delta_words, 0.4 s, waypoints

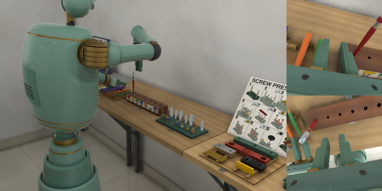R -22 424 1689, 1 100 1, 62 1 -78, 18. L -121 541 1769, 73 37 58, 62 0 -78, 20. Base. Camera 647, 0 33 94, 100 -1 0

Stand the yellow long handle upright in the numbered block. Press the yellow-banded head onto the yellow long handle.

R right 65 down 33 near 104 tipnear 1 L left 15 down 1 away 23 tipnear 4 tipleft 6 open 1 B500501500
